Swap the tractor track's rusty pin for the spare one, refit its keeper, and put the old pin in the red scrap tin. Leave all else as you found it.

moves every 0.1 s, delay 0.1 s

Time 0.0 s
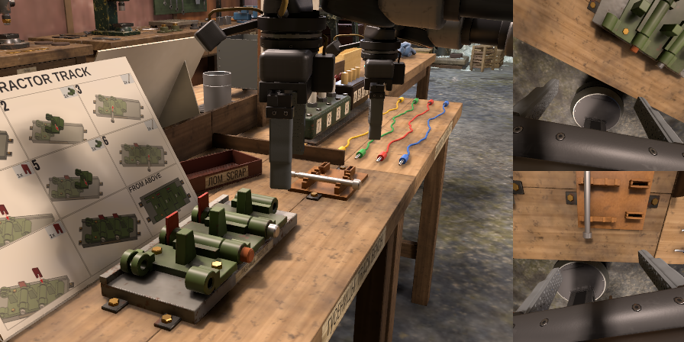C519 R551566492500600500518500598110e620522466 L507550392500600500518500598110e577506361

hold
B504500502
B514500506
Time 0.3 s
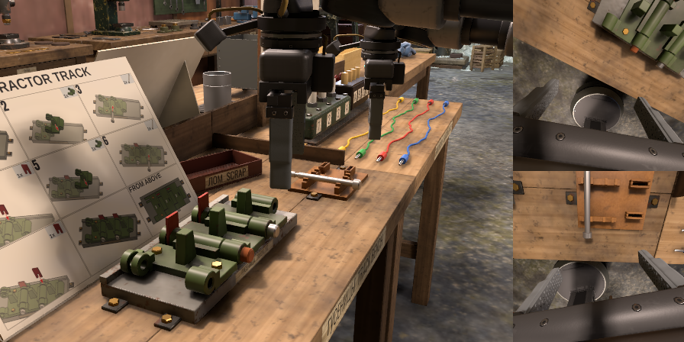C519 R551566492500600500518500598110e620522466 L506550392500600500518500598110e577506361

B528500511
L496503500 B541501515
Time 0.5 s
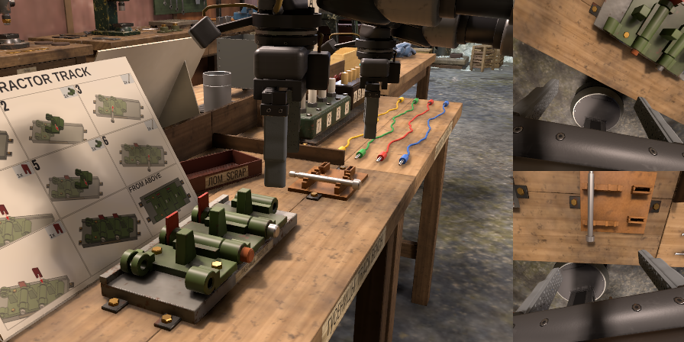C519 R547565491499600500517500599110e617522466 L504549391499600500517500599110e575506360

B551501519
B557501521
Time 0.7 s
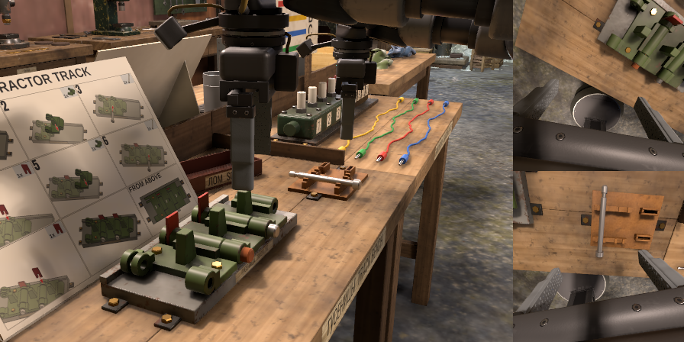C519 R534565490500600500514500599110e607522466 L494550388499600500514500599110e567506360

B559501522
R501499499 L501499499 B557501522
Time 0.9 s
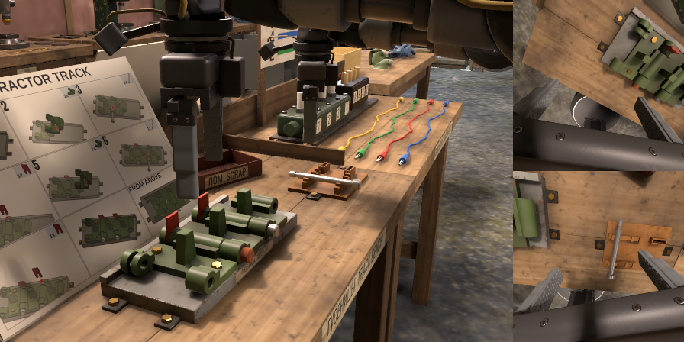C519 R517566488500600500511500599110e592522466 L480551385500600500511500599110e556506359

B553501521
B545501518
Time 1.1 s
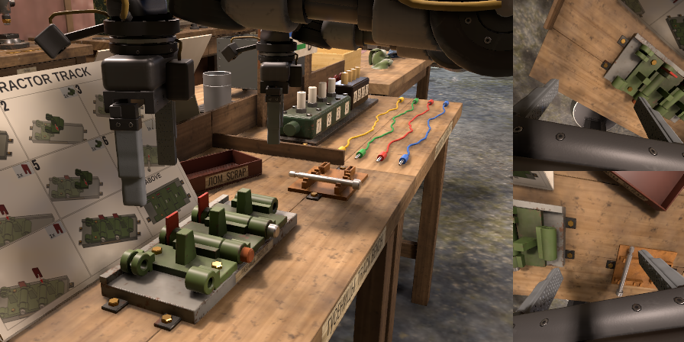C519 R502566485500600500508500600110e577522466 L468551381500600500508500600110e544506357

L501499500 B534501513
B521500507
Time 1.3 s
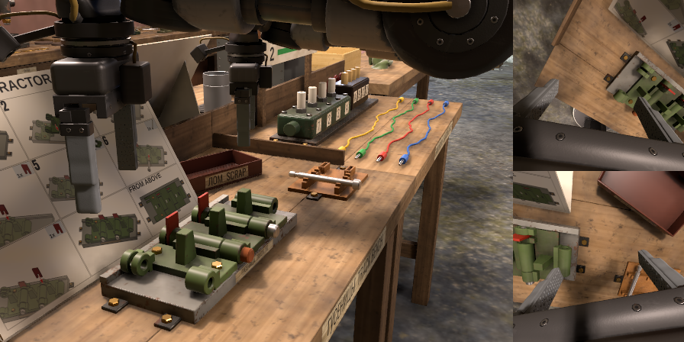C519 R490566482500600500505500600110e565522465 L459551377500600500505500600110e535506355

R504498501
hold
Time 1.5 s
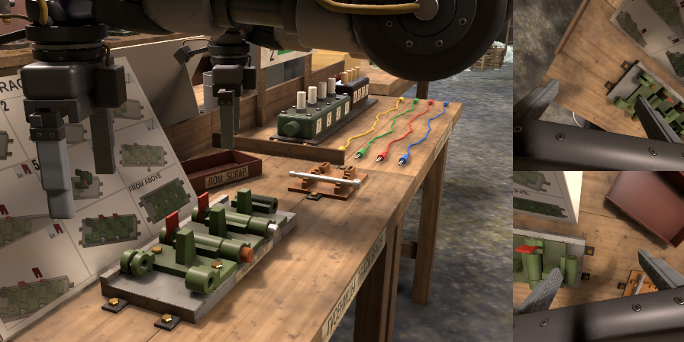C519 R485566481501600500504500600110e559522465 L455551376501600500504500600110e531506355

hold
hold
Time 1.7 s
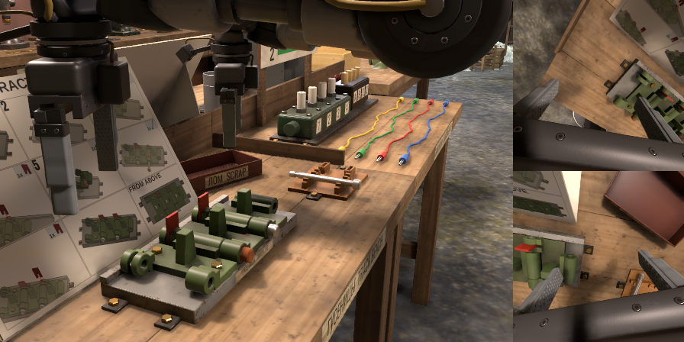C519 R487566481500600500505500600110e558522465 L457550376500600500504500600110e530506355

hold
hold
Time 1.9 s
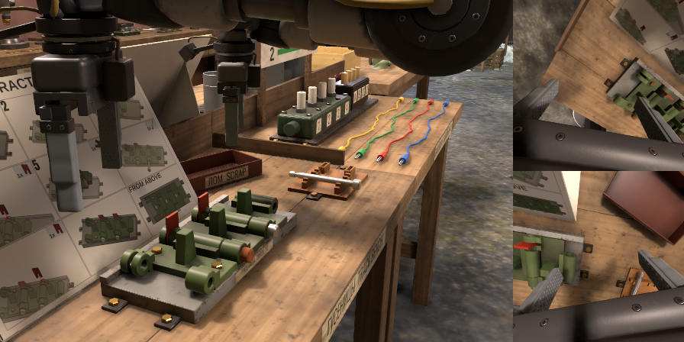C519 R487566481500600500505500600110e559522465 L457550376500600500504500600110e531506355

hold
hold
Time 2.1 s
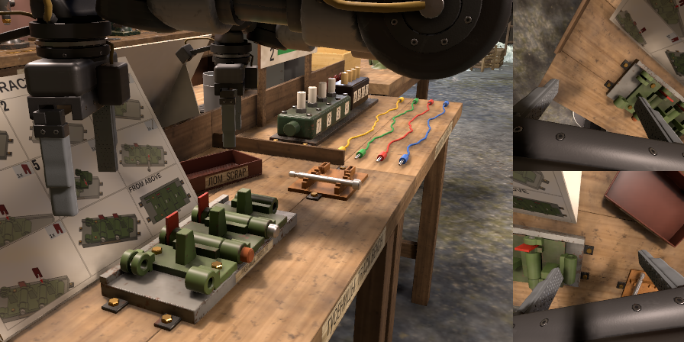C519 R486566481500600500504500600110e559522465 L456551376500600500504500600110e531506355

L502499500
hold
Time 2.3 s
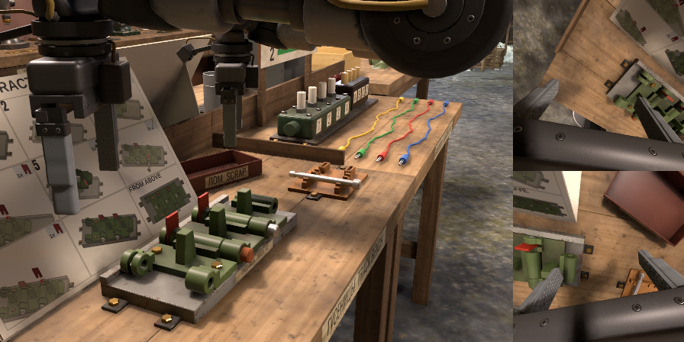C519 R487566481500600500504500600110e558522465 L457550376500600500504500600110e531506355

hold
R501501499501501502460 L501503505501501502460
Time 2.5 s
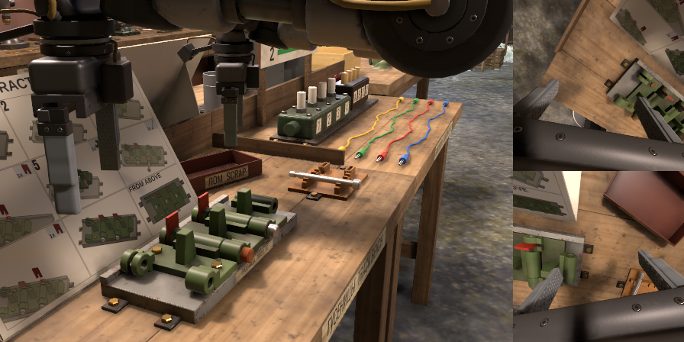C519 R487566481500600500504500600110e559522465 L457550376500600500504500600110e531506355

R504501498502503505460 L504506511502503504460
R508500496504505510460 L508511521504505508460
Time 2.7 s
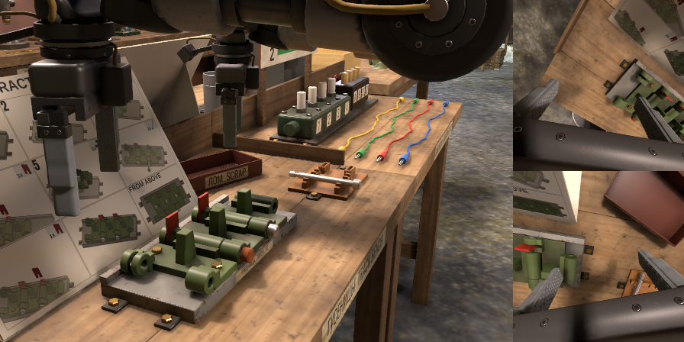C519 R487566481498600501505499600110e559522465 L457551377499600501505499600104e531506355

R511500495506507513460 L509515529505507512460
R513501492506507516460 L511519535505508514464
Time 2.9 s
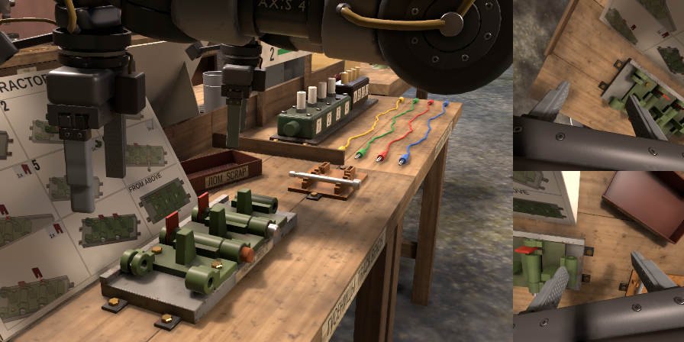C519 R489566480491600504510497599084e564524465 L458554382493600504509497600075e535509356

R514502491504507518460 L511520537505509515500
R515502489501506519500 L512520538506509516500
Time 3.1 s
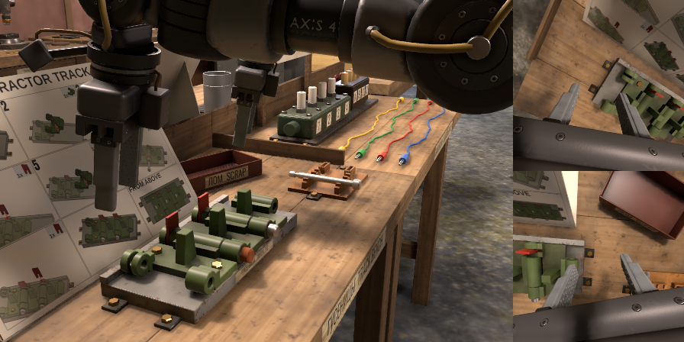C519 R491566478480598509515494599055e573527468 L460558389483598508515495599047e540512357

R517502488499504519500 L512520538506509516500
R520502485495503518500 L512520538505508516500e524514493
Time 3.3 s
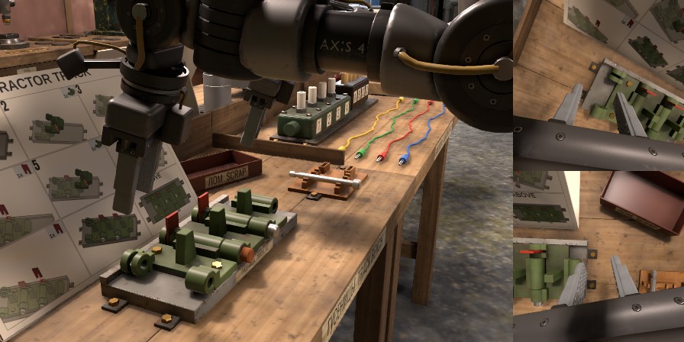C519 R494566476468594511520495598037e583529476 L463562397473595513522493597046e547516358

R524502482491501517500 L512520537504508516500
R527503479487500513500e541486546 L512520537504508516500
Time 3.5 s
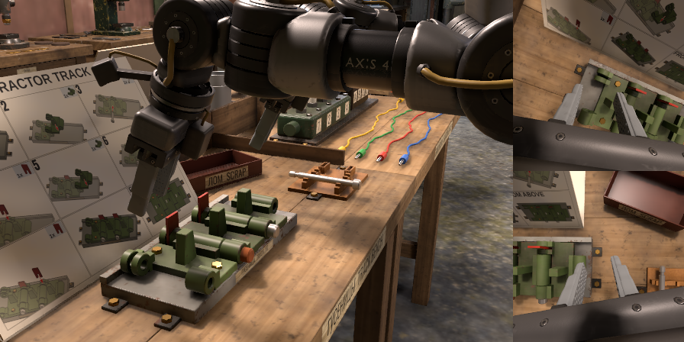C519 R499567473457590509522501598037e592528489 L465566404464592517528494596046e552519358

R530504477484498509500e541492519 L512519537504508517500
R530504477482498503500e533500494 L512519535503508517500
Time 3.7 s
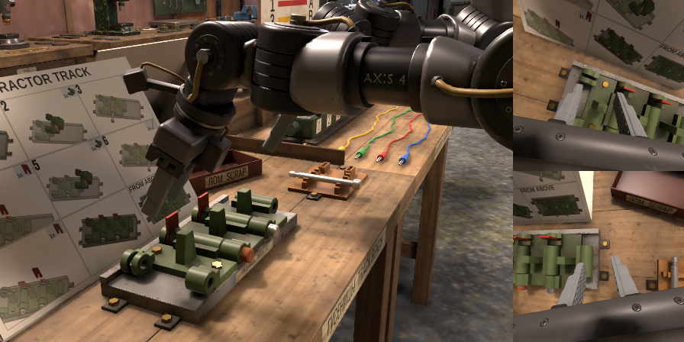C519 R504567469450586500521512597037e600524499 L467570412455587521534495594046e555521355

R530504478482498497500e518503487 L511518532503507516500
R528504480484499491500 L508513524502505512500
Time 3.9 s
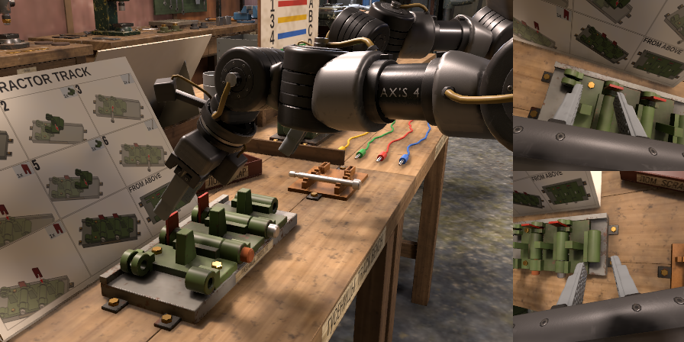C519 R511568464449585489520525595037e607524499 L470573419446580526540498592046e557522354

R527506483486500486500 L505509516501503508500
R524506486489502483500e468497514 L501504508
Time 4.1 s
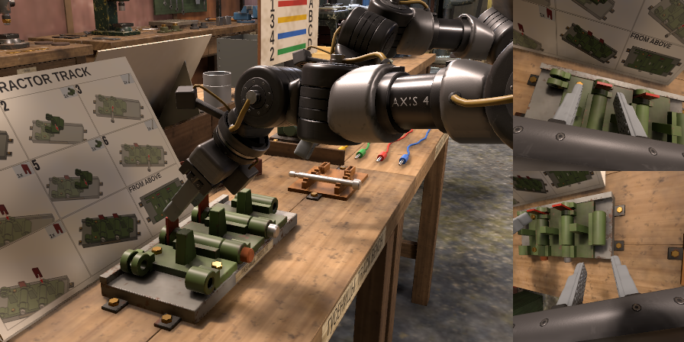C519 R517569460454587479521533592037e609525497 L471576424441576528543500590046e559522355

R522505488491503482500e462493524 L500502503
R520504490493504482500e458488531
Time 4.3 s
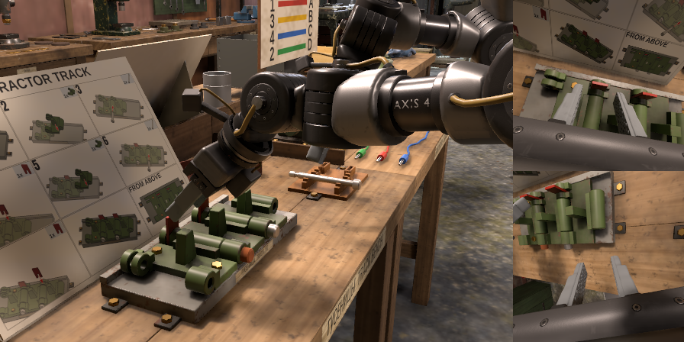C519 R522570457464589473527537589037e604525499 L471576425440575529543500590046e559522356

R519503492494504482500e457483537
R515502495496504485500e464483531
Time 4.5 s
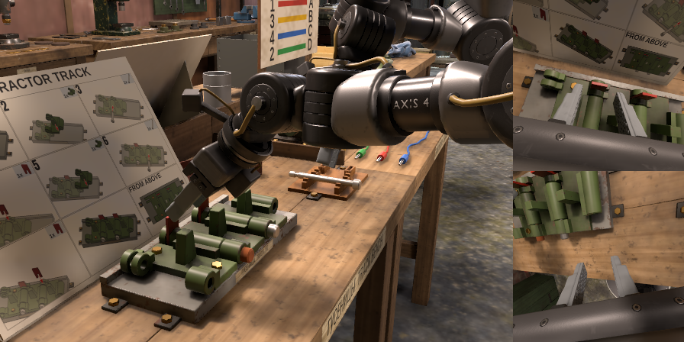C519 R526571455474592470533538586037e596523504 L471577425440575529543500590046e559522356

R510502498498503490500e475487521
Re487493510
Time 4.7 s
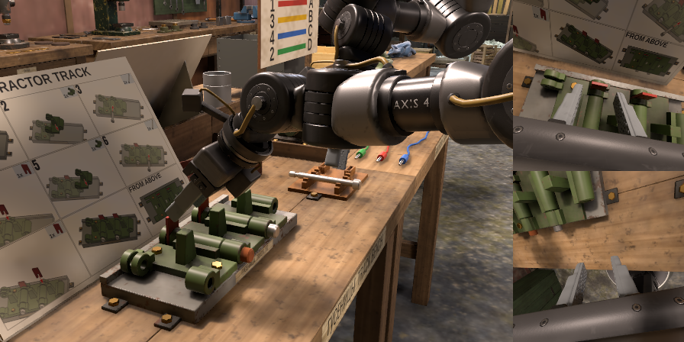C519 R529571454482593468539537584037e589519511 L471577425440575529543500590046e559522356

R501500500500500498500
hold
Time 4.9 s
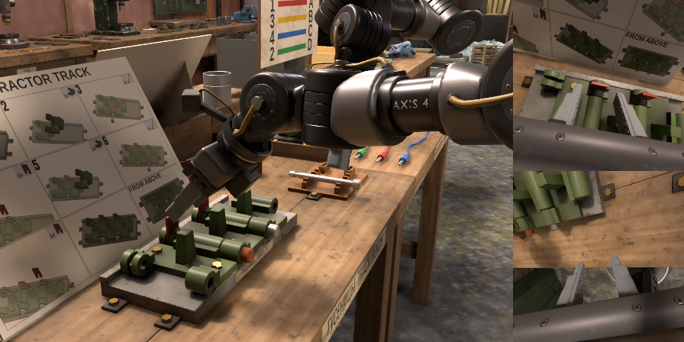C519 R529571454484593468541536584037e586518513 L471577425440575529543500590046e559522356

hold
R499500500
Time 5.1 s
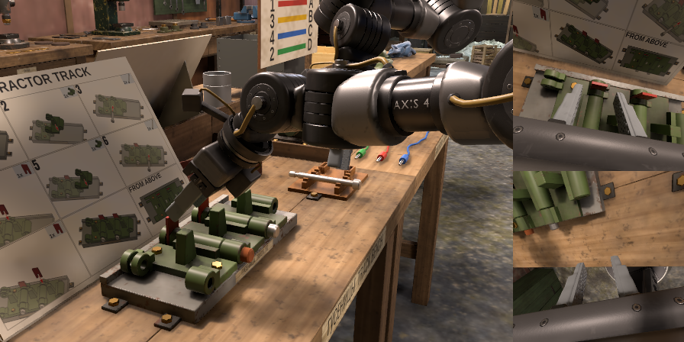C519 R530571454484593468541536584037e586517513 L471576425440575529543500590046e559522356

hold
L500501500
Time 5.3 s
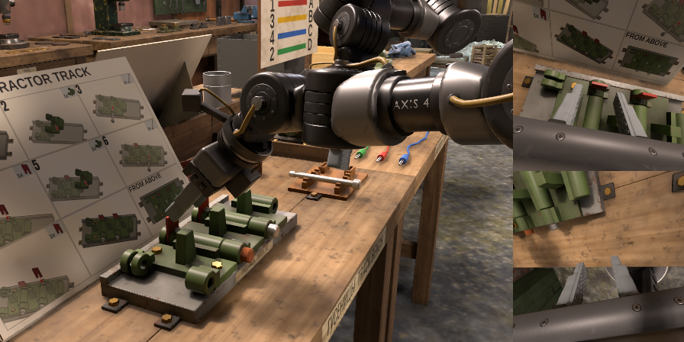C519 R529571454485593468541536584037e586517513 L471577425440575529543500590046e559522356

L497504502
L494507504501500500500e491495503
